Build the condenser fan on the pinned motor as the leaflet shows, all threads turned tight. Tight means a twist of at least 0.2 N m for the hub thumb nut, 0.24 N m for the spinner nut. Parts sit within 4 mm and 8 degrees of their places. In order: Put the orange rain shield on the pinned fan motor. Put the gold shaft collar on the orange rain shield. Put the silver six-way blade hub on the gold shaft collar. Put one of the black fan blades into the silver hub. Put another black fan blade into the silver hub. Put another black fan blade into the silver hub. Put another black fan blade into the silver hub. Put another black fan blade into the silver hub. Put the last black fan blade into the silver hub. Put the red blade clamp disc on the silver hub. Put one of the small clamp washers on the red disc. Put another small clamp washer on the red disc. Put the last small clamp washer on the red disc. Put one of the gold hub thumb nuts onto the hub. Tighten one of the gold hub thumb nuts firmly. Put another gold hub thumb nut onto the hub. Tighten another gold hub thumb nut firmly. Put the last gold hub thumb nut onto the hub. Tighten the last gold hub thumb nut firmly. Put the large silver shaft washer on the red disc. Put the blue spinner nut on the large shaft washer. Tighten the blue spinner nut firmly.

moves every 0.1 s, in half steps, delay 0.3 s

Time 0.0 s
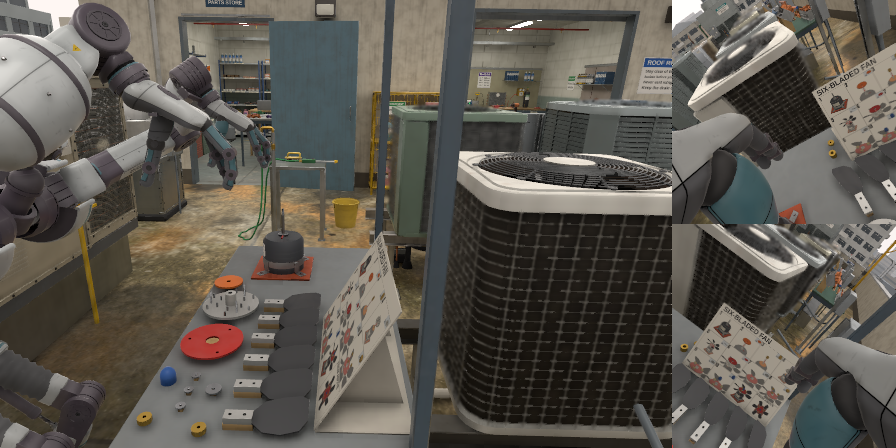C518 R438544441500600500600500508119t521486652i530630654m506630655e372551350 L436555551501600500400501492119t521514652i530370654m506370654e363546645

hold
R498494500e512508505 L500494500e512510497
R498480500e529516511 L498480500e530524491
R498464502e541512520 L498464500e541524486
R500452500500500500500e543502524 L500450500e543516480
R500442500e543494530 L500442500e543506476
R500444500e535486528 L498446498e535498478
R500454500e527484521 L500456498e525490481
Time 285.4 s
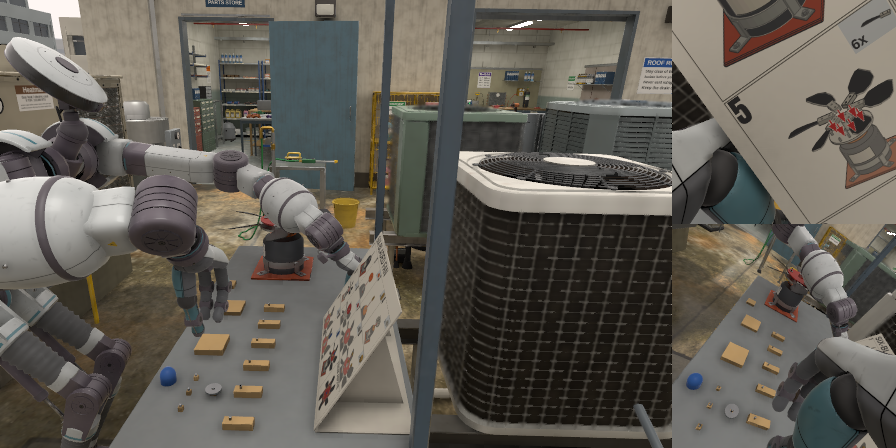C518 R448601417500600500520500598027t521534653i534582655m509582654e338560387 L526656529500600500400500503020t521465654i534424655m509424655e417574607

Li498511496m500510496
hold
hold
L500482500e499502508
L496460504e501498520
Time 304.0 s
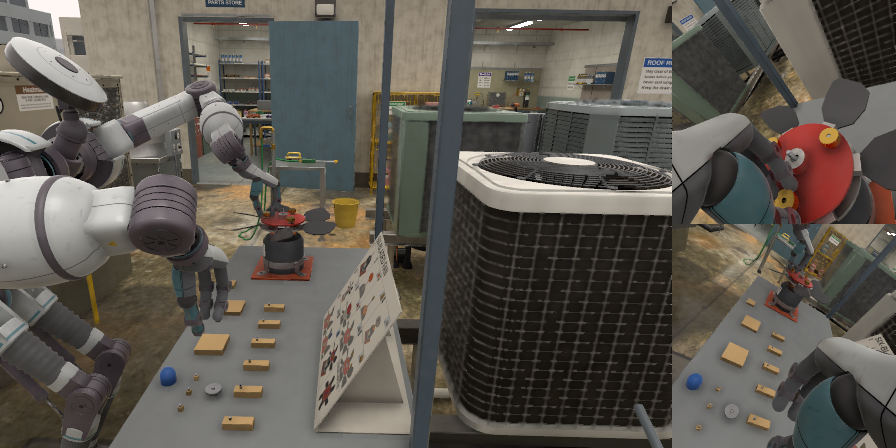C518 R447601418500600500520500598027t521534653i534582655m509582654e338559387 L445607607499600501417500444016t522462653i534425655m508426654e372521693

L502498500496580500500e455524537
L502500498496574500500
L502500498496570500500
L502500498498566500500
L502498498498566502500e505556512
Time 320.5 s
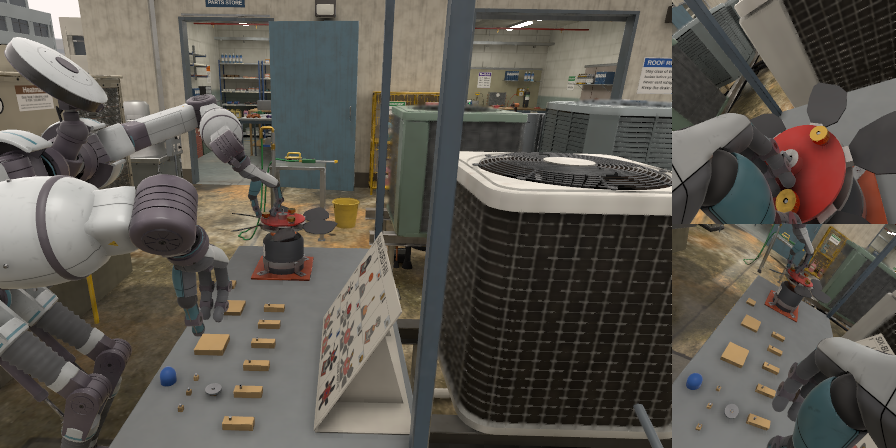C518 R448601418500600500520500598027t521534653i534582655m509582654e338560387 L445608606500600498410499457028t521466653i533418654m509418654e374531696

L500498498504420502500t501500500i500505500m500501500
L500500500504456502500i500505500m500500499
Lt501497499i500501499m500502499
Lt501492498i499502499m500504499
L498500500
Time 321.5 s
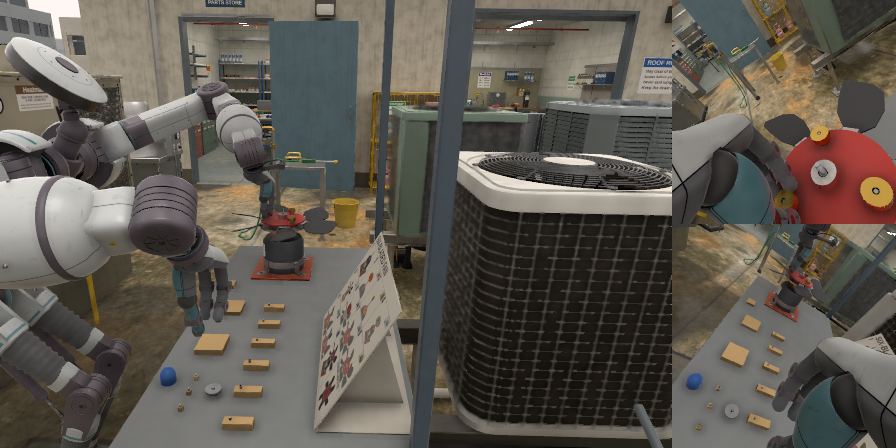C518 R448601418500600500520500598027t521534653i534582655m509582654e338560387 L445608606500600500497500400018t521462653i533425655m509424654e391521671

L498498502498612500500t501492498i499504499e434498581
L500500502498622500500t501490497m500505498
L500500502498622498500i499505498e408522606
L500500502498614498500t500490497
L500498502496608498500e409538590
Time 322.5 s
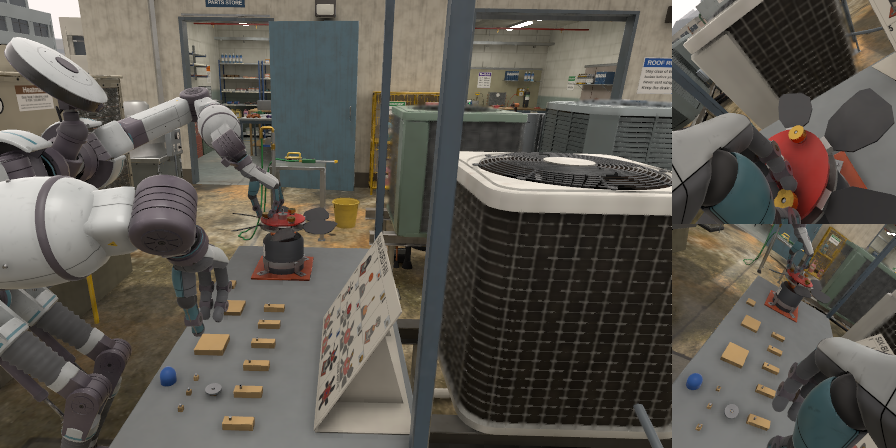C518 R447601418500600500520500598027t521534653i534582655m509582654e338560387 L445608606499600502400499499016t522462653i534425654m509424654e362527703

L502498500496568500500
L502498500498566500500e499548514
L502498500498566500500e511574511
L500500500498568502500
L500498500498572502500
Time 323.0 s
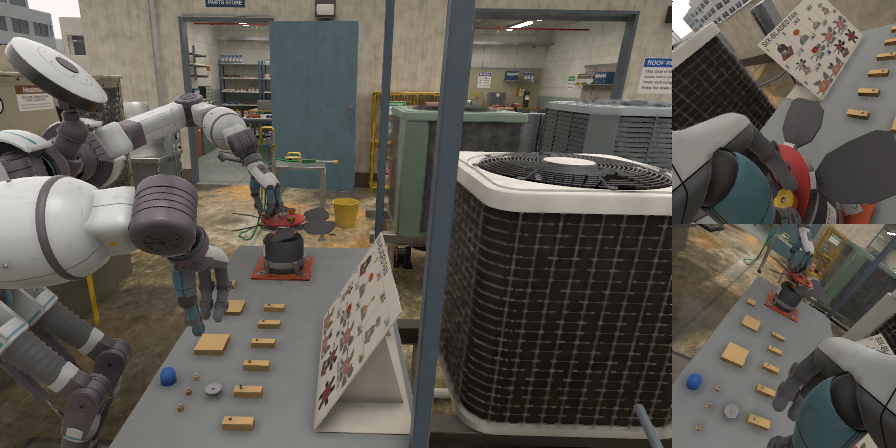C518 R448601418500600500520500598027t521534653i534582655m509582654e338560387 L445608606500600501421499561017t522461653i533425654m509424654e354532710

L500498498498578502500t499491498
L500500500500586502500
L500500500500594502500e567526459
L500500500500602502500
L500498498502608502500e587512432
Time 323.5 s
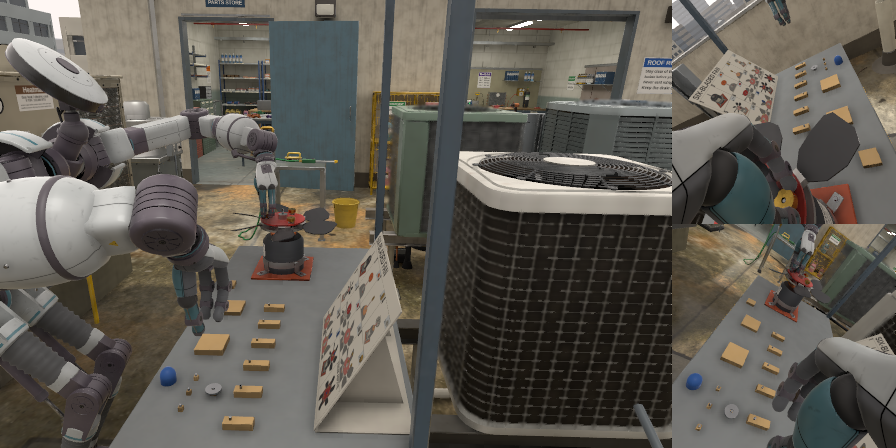C518 R448601418500600500520500598027t521534653i534582655m509582654e338560387 L445608606501600500471500596017t522461653i533425654m509424654e360547710

L500500498502614502500
L500498498502620502500e591494412
L500500498502614502500t500495499i500502500m500503499e581482414
L500498498504600500500t500499500i500499500m500500501
Lt500501500m500499500
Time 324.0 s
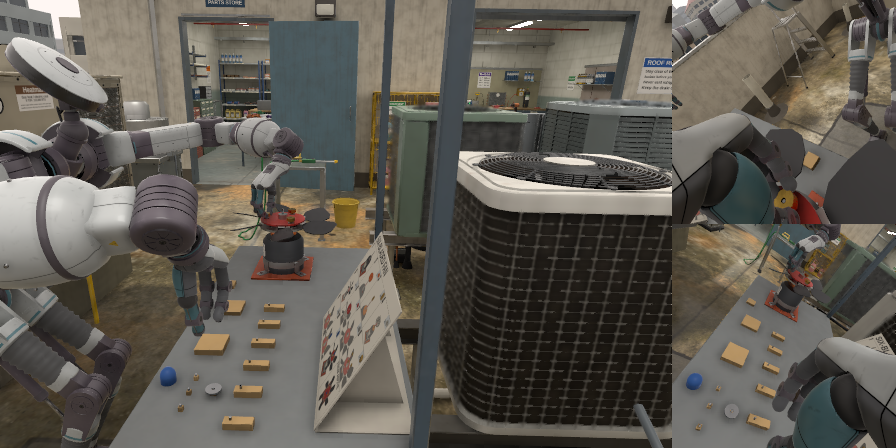C518 R448601418500600500520500598027t521534653i534582655m509582654e338560387 L445608607502600499556500583017t521462653i533425654m509424654e378553697

L498500500504488502500i500499500e498496502
L498500502504430502500t499500500i500499500m500498500
L500500504502396500500t499501500i500498500m500498500e439496568
L500498502500384500500t500503500i500496500m500496500
L500496502500382500500t501503500e412488582
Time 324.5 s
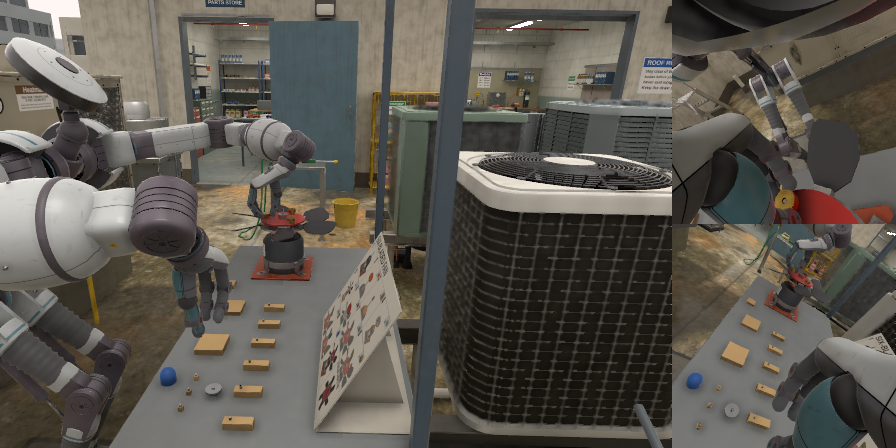C518 R448601417500600500520500598027t521534653i534582655m509582654e338560387 L445608606501600498595499532019t522463654i534424654m509423655e389551685

L500498500500388500500t501502500
Re502496500 L500498500498394498500i500498500m500499500e413478564
L498502500498402498500t500499500m500499500
L498498500498410496500e431466541
L498498500498418498500
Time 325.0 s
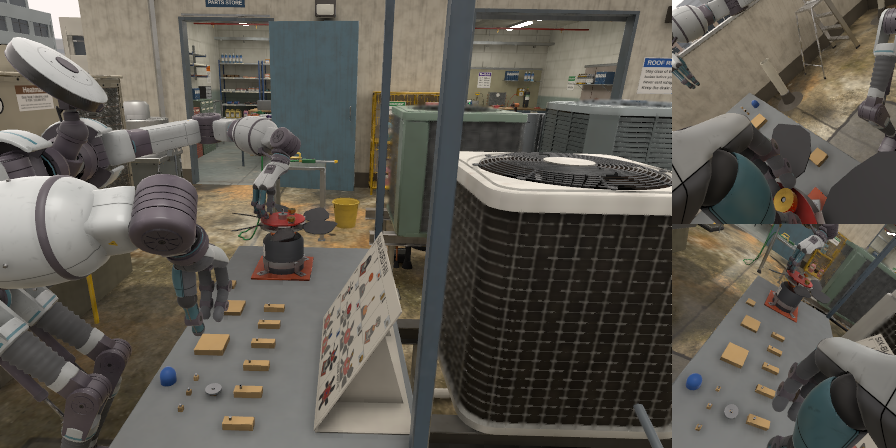C518 R448601418500600500520500598027t521534653i534582655m509582654e338559387 L445608607500600502524498597027t521467654i534420654m509419654e372549702

L498498498498424498500
L498498498498430498500e467464512
L500498498498432498500
L500498498500434498500
L498500498500434498500e500502500
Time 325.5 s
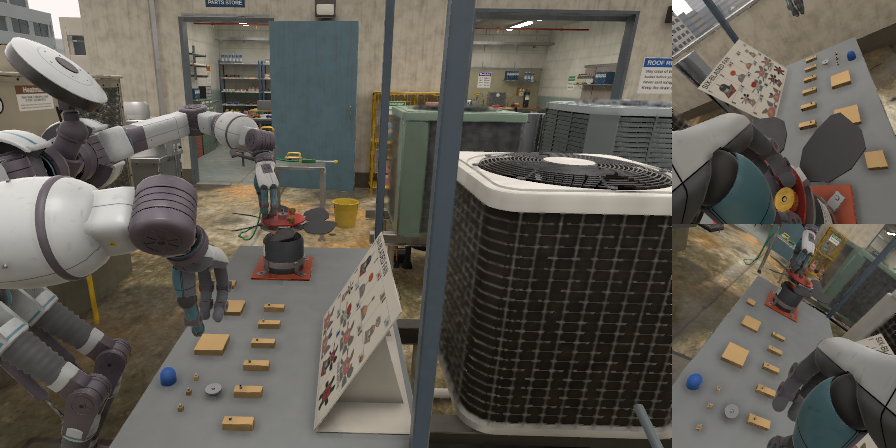C518 R447601418500600500520500598027t521534653i534582655m509582654e338560387 L445608607499600501450499587028t521466654i534418654m509418654e357541710

L500500498500432498500e510518499
L500502500500426498500
L500500498502424498500
L500498498502418498500
L504500498502408500500m500498500e566470449
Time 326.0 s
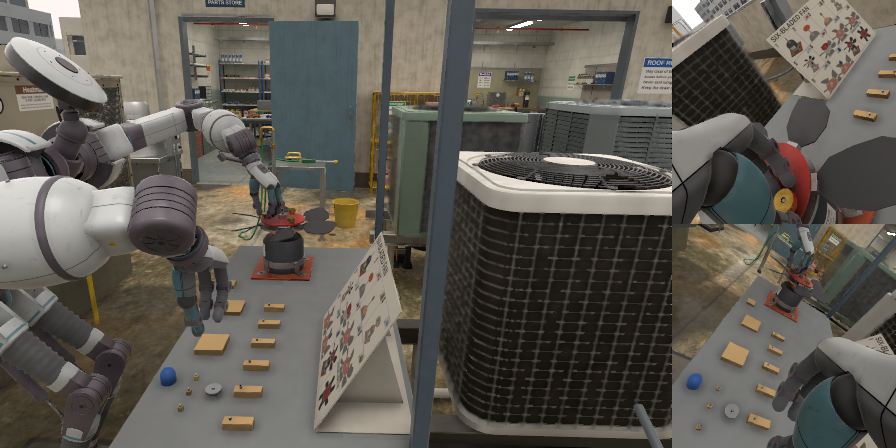C518 R447601417500600500520500598027t521534653i534582655m509582654e338560387 L445608606499600500413499550028t521466654i534418654m509418654e355538711

L502502498502400500500
L502500498504392500500e592462415
L502500496504384500500t500497499i500501500m500501500e600466399
L502498496504378500500t500494499i500505500m500504500
L500500496506378502500t500494500m500504500e585456386
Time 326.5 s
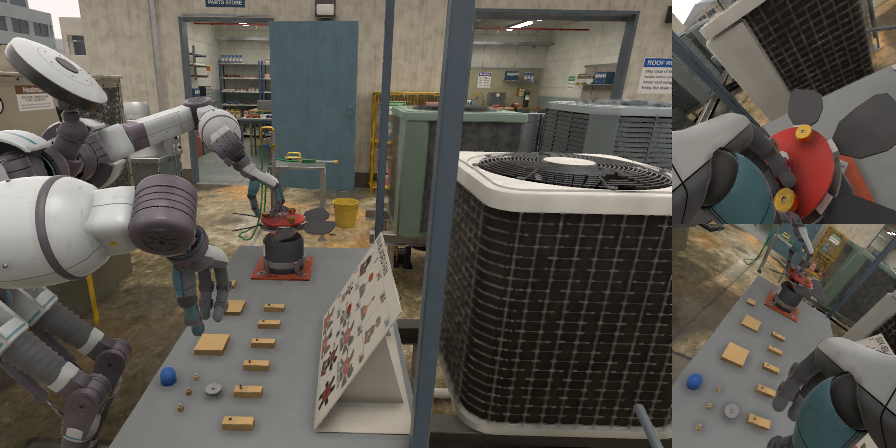C518 R447601418500600500520500598027t521534653i534582655m509582654e338560387 L445608606499600498404499471028t521466654i534418654m509418654e368534701

L500502498506390502500t500496500i500505500m500504500e560428390
L502496498506410500500t500503500i499500500m500505500e539430409
L500496498504446500500t501499500i500501500m499500500e522462443
L498498500t501494499i500502499m500501499
Lt501488497i500505498m500502498
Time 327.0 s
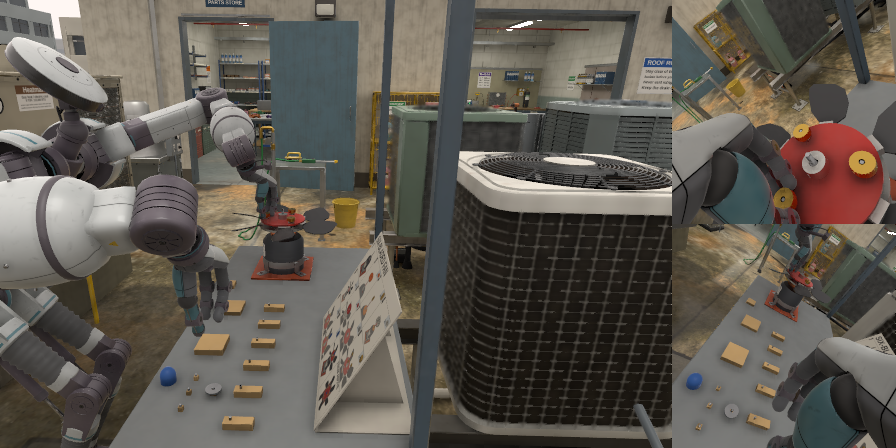C518 R448601418500600500520500598027t521534653i534582655m509582654e338560387 L445608606500600498474498403019t521462653i534423655m509421654e388524677

Lt501487497i499506498m500505498
hold
Li498507499
L500498500500504500500t501491498i499506499m500503499
L500498500500530500500t501494498i499505498
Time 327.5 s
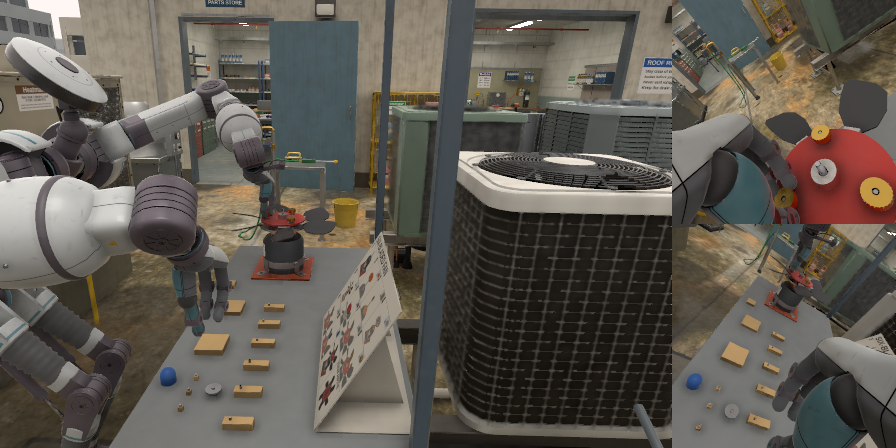C518 R448601418500600500520500598027t521534653i534582655m509582654e338560387 L445608606500600500497500400018t521460653i534423654m509422654e391519670

L498500502500562500500i499505498e471492536
L498500502498594500500t501493498
L498498504498612500500t501491498i499505499e432500583
L498498504498622500500t500490498
L498498504498622500500t500489497i499506498m500503499e406526607
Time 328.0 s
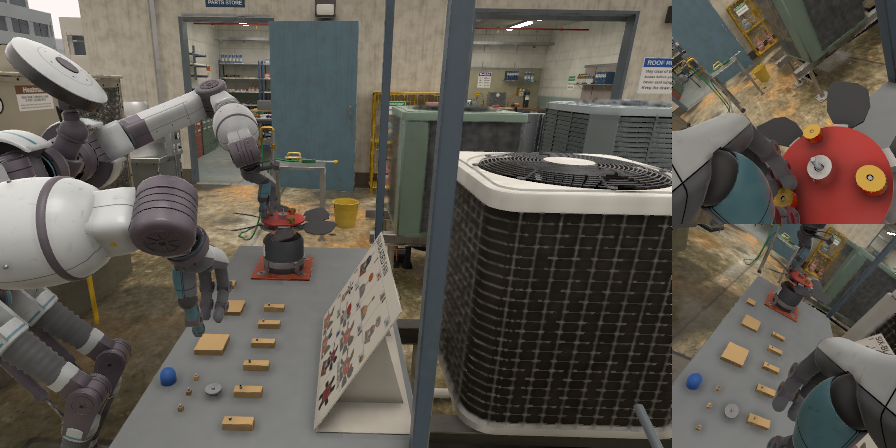C518 R448601418500600500520500598027t521534653i534582655m509582654e338560387 L445608606500600500477500403017t522460653i534423654m509423654e388518674

L498500504498616500500e404536603
L500498504496608498500
L500498502496596498500e420540574
L500498502496586500500
L502498502496580500500e453524537
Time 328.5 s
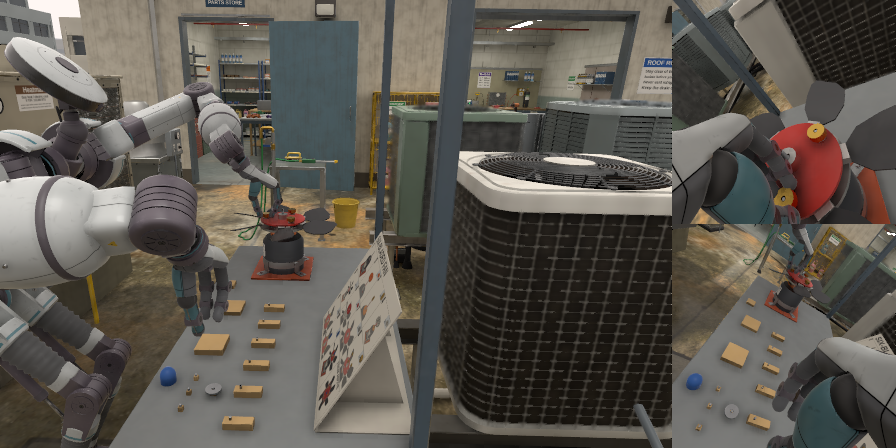C518 R447601418500600500520500598027t521534653i534582655m509582654e338560387 L445608606499600501405499468017t522460653i534423654m509423654e369522696

L502500502496574502500
L502498502496570500500
L502500500496566500500e491540517
L502498500498564500500e503560514
L502500500498564502500e513568509
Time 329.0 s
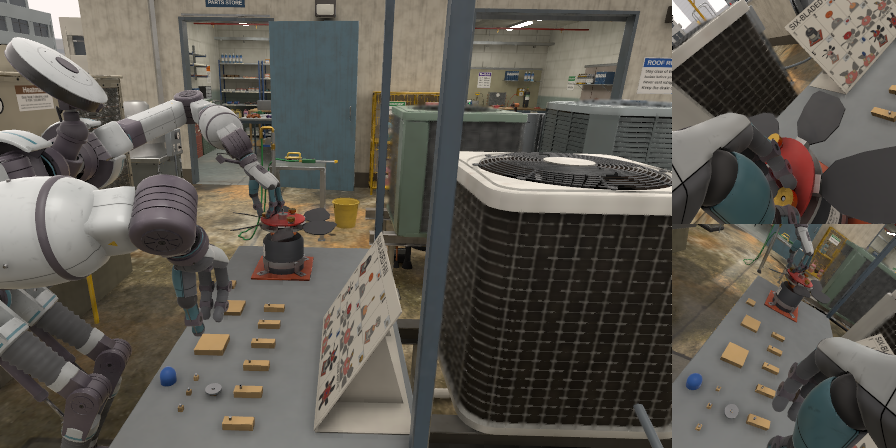C518 R448601418500600500520500598027t521534653i534582655m509582654e338560387 L445608607500600502407500537016t522460653i534423654m509423654e355529709

L502500500498566502500t498491497
L502498500498570502500
L502498500500574502500t497492498i499506499m500502499
L500500498500572502500t499497499i500502499m500501499
L500500498500564502500t500500501i500499500m500499500e546522473
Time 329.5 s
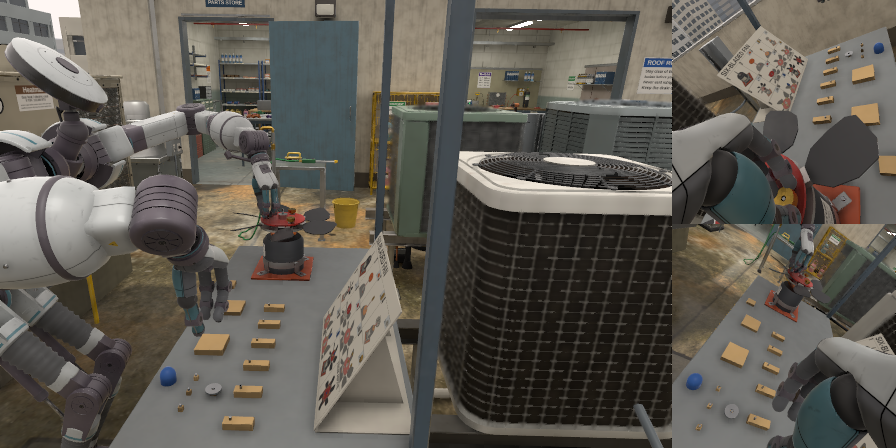C518 R448601418500600500520500598027t521534653i534582655m509582654e338560387 L445608607501600501447500585016t524459653i534423654m509424654e355542712

L498498496500528502500t499500500
L498498496500484502500t499500499i500499500m500498500
L498500498500446500500t499500499i500499500e467476518
L498500498500430500500t497499500i499500500m501498501
L498498498500426500500t497500500i500504500
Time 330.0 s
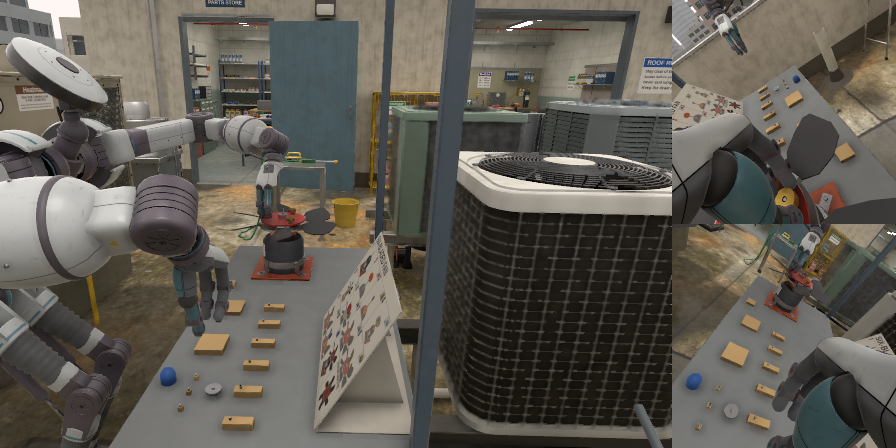C518 R448601418500600500520500598027t521534653i534582655m509582654e338560387 L446608607501600500496500600019t525462654i534422654m508423653e364549707

L498500498500430500500e467466514
L500500498500434498500i500501500m500499500
L500500498500440498500t501494499m500502500
L500500498500456498500t502488498i499502499m499504499
Lt503486497i499504499m499506498e498488498
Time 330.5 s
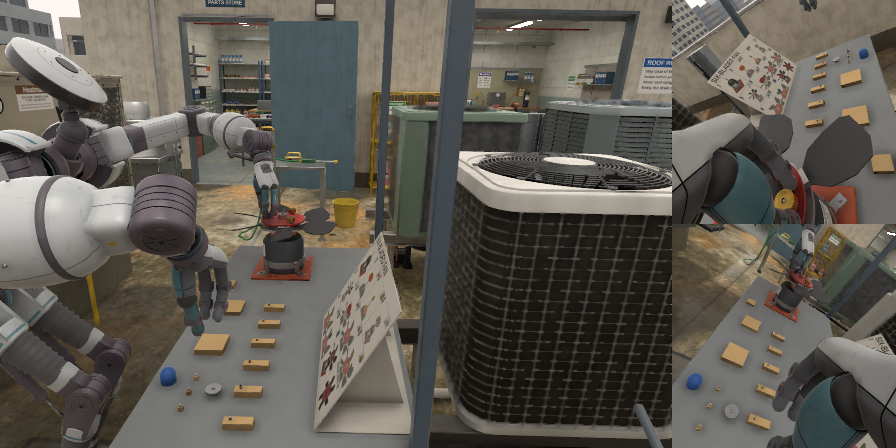C518 R447601418500600500520500598027t521534653i534582655m509582654e338560387 L445608607499600500444500583021t521463653i534423655m509420654e356542711

Lt502490497m500504498
Lt502493498m500503499
Lt502492498
L500500500500512500500t503485496i499508498m500506498
L500500500500534500500t503480494i498510497m500508497
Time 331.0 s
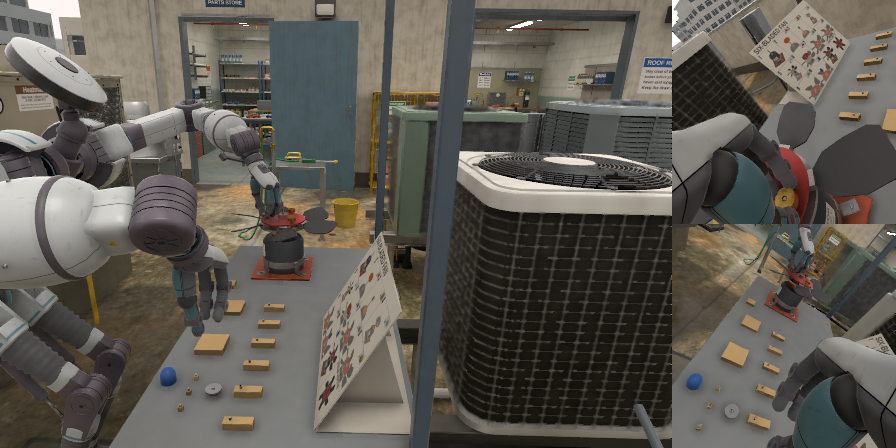C518 R447601418500600500520500598027t521534653i534582655m509582654e338560387 L445608606500600500422500562018t521461653i534422655m509422654e354538711

L502500500500554500500t503481494e512534501
L502500500500566500500m499507497
L500500500500572502500m499505497
L500500498500578502500t499482494i499512496m500504498
L500500496500584500500t498479493i498514495m500505498
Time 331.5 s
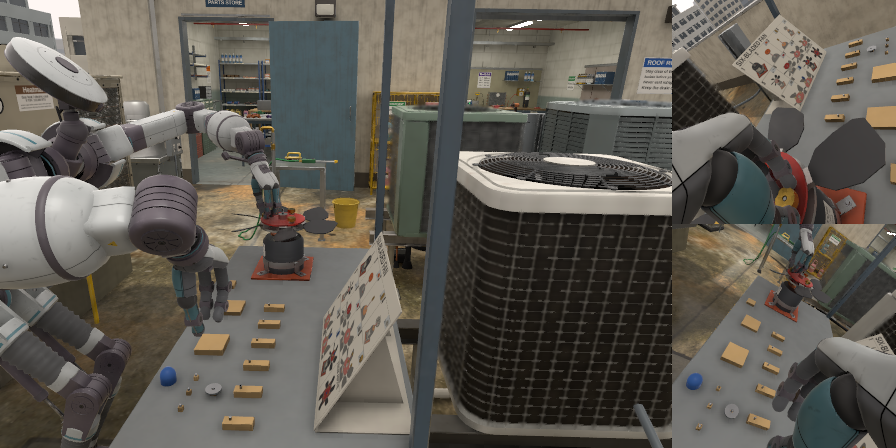C518 R447601418500600500520500598027t521534653i534582655m509582654e338559387 L445608606501600500432500573017t522460653i534422655m509424654e355541712

L500500496500592500500t497477492i498515495m500506498
L500498494502598502500t496476491e578520446
L500498494502594502500
L499498492502584502500t494476491e568504443
L498498494502556500500
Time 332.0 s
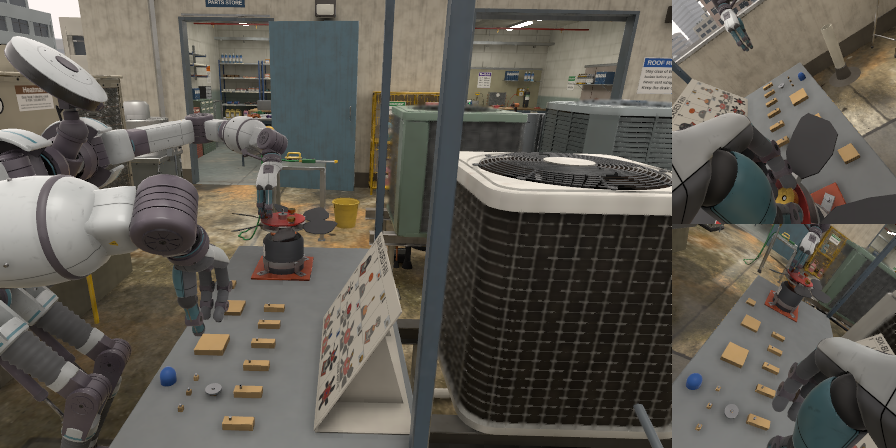C518 R448601418500600500520500598027t521534653i534582655m509582654e338559387 L446608607501600500500500600013t527458653i533423654m508427653e365551707

Lt491476491
L496498498502506500500i498515495m501502499
hold
Lt489475491m501501499
Ri500501500m500501500 Lt492479492i498512496
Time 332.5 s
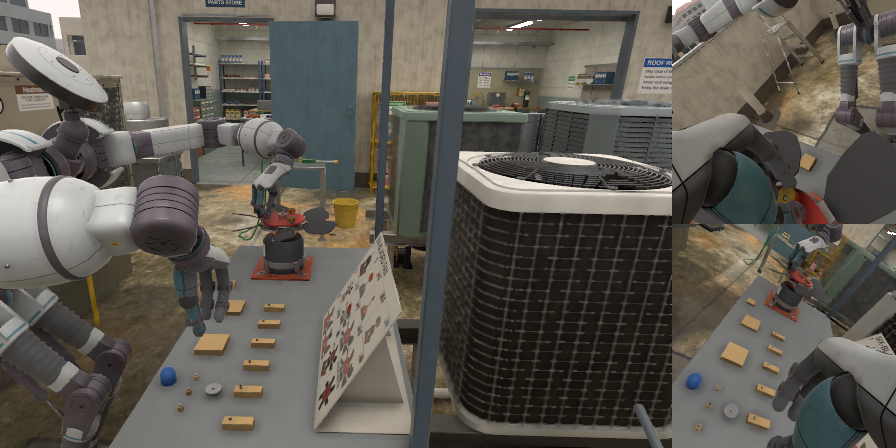C518 R448601418500600500520500598027t521534653i534582655m509582654e338559387 L446608606501600499554500584012t529458653i534423654m507429652e379553696

R498506504t500496500i500505500m500504500 Lt495491497i499505498
R495514514t500495500i500505500m500505500 Lt500501500i499500500m499500500
R494538530 Li500499500m500499500
R491564545 Lt499500500
R488590557500498500500 Li500499500m500498500
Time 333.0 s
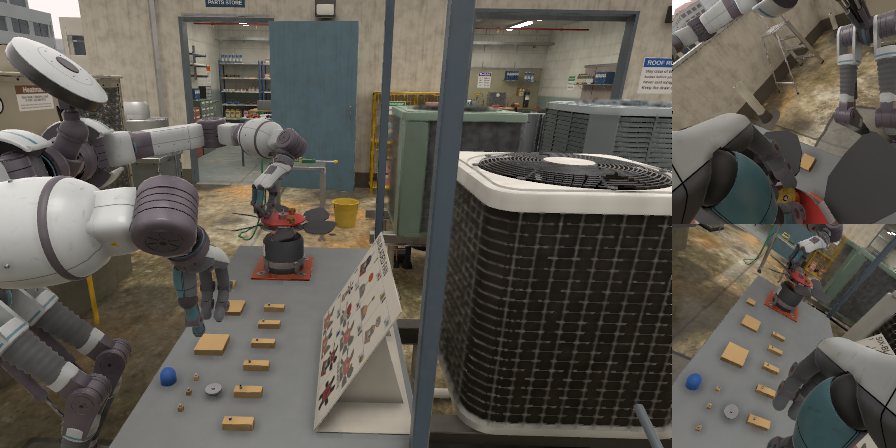C518 R448602418500600500520500598032t521532653i534585655m509584654e338559387 L446608606501600499554500584014t530460653i534422654m508429652e379553696

R488606561 Lt499500499i500497500m500497500
R490614561 Lt498502499i500496500m500494500
R488616559 Li500498500
R490614551 L500488500i500499500
R491608539 L500470500m500500501
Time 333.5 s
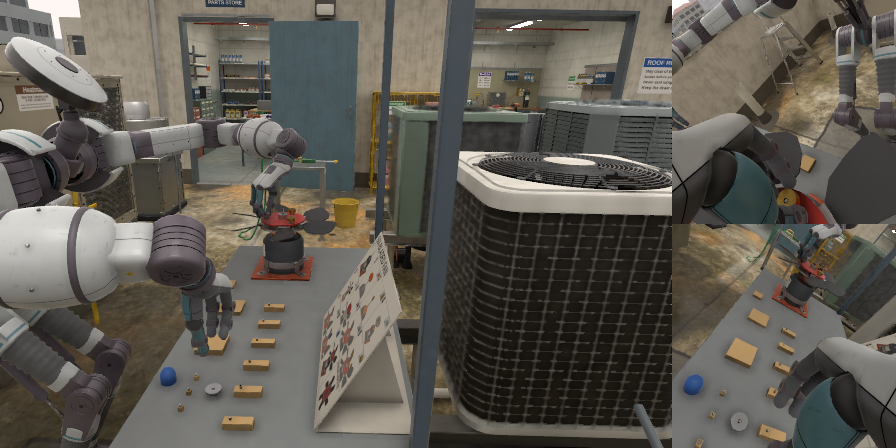C518 R445622431499600500519501598037t521529653i534587655m509587655e336562386 L446608606501600500555500584020t530463653i534420654m507426652e379553696

R496584524 L499444512500492500500m500501500
R497556512e506506500 L494426528500482500500t497501501m501499501e470466522
R500526504500500498500e506498500 L488420553500458500500t495501501m501497501e434462547
L482428577500434500500t495501500m501496501e403468571
L477442593500420500500t496501500m501497501e378484583
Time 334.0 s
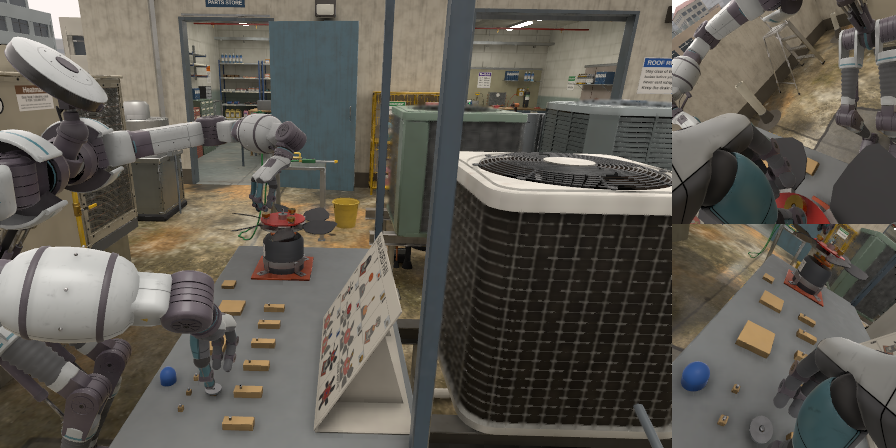C518 R443646441499600500519500598037t521529653i534587655m509587655e339565387 L446602606501600500554500584024t529464652i534418654m508422653e378551697

L479454597500416500500e374492577
L479464597498414500500e371498569
L481468597498414500500t499500500
L477476599500414500500
L477478599500414498500
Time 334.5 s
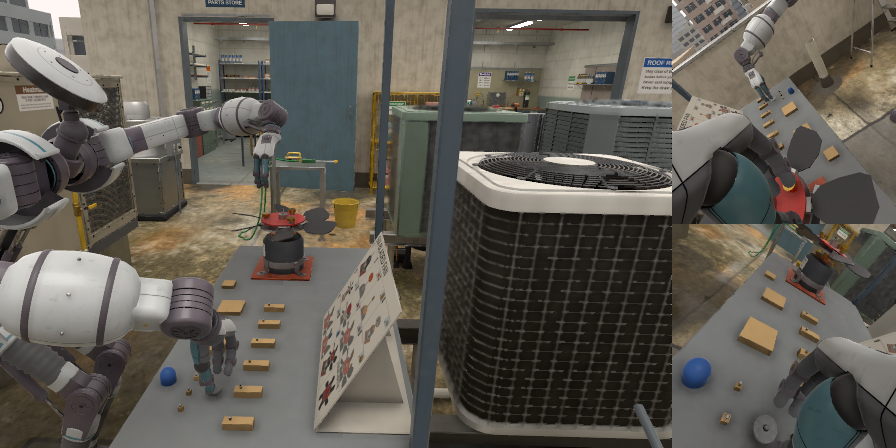C518 R443649442500600500519500598037t521529653i534587655m509587655e340565387 L441585627500600501494499600027t522466653i534418654m509418654e354544712

L479482601500414498500
L478486603500416498500e400522525
L479490601500428500500e414520518
L479494597500442500500e427522513
L484500579502462500500e447518508
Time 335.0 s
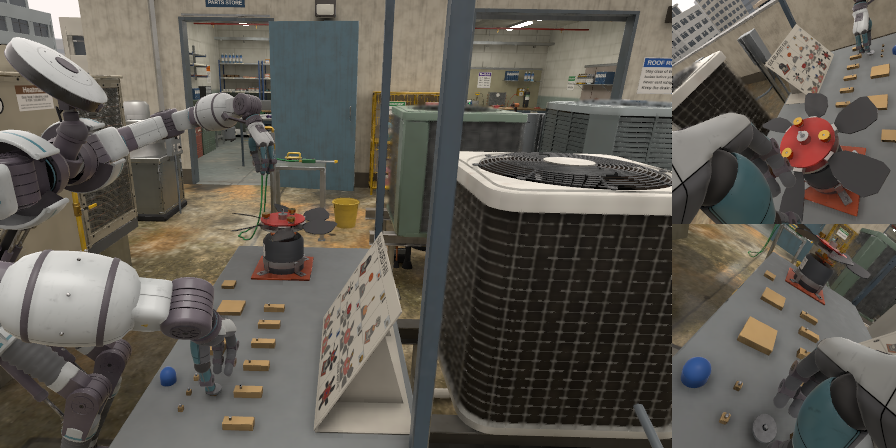C518 R443649442500600500519500598037t521529653i534587655m509587655e339565387 L435579653501600500426501568028t522466653i534418654m509418654e324548724

L490508555502482500500
L496506528
hold
L500500500502500500500
hold
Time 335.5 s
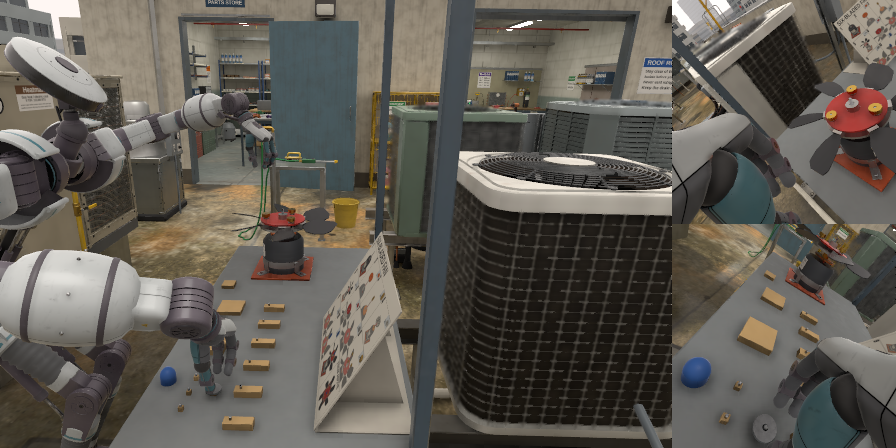C518 R443649442500600500519500598037t521529653i534587655m509587655e339565387 L431578672501600499407501536028t522466653i534418654m509418654e307553728

hold
R490514503
R484530505
R484540505
R492536501
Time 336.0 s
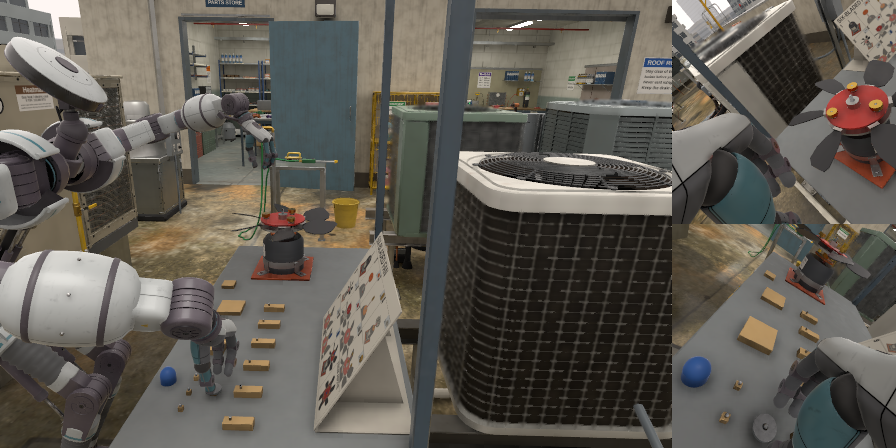C518 R443649442500600500519500598037t521529653i534587655m509587655e340565387 L431579673501600500407501536028t522466653i534418654m509418654e306553728

R496524502
hold
hold
Rt500503500i500498500m500498500
Rt500506500i500494500m500495500
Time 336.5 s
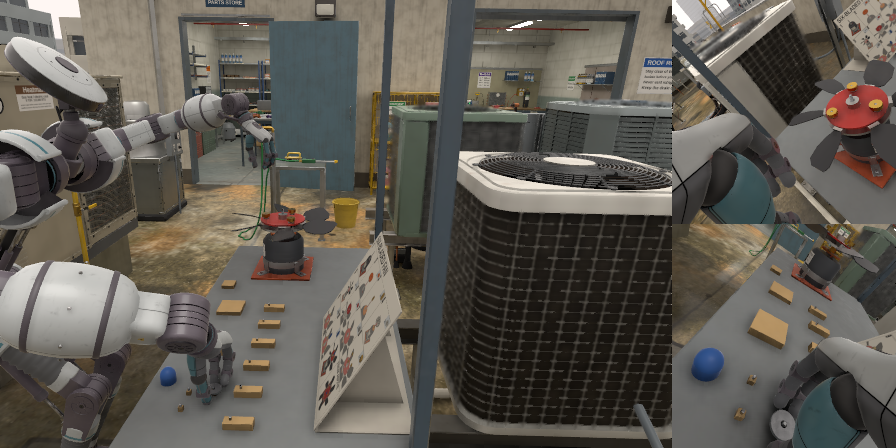C518 R440657442500600500519500598037t521529653i534586655m509587655e339566387 L431579673501600500407501536028t522466653i534418654m509418654e306553728

Rm500495500
Rt500504500i500494500m500495500
Rt500504500i500494500m500495500
Rt500499500i500494500m500500499
Rt500502499i500498499m500499499
Rt501508498i499498499m500497499
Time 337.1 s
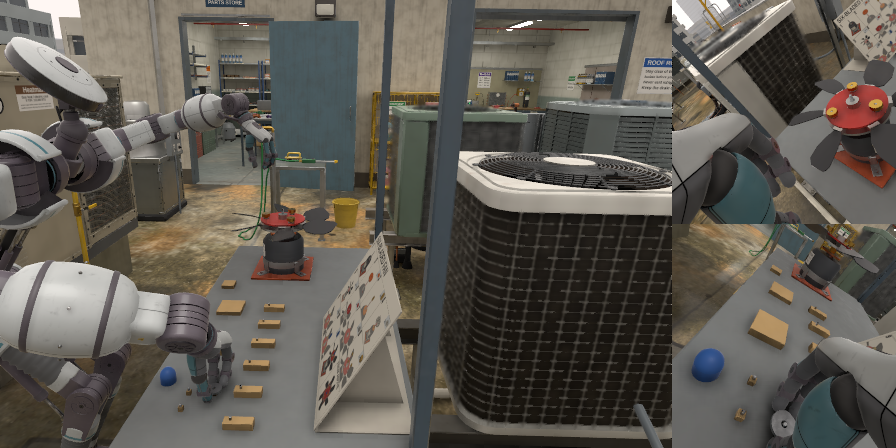C518 R440657443500600500519500598027t521534653i534581655m509582655e339566387 L431579673501600500407501536028t522466653i534418654m509418654e306553728

Rt501512497i499497498m500495498
Rt501509498i499497499m500496499
Ri499496499
hold
hold
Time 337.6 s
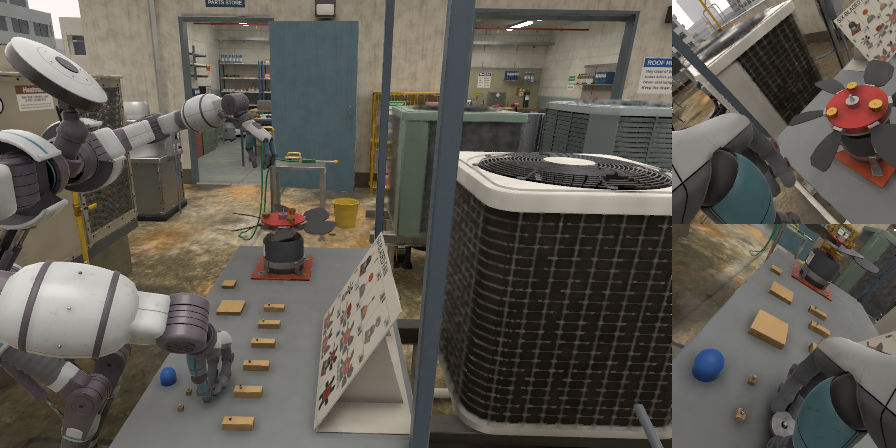C518 R440657442500600500519500598025t521535653i534579655m509581654e339566387 L431579673501600500407501536028t522466653i534418654m509418654e306553728

R502486502
R501470510
R505450538
R509438573
R515432601 L500500502
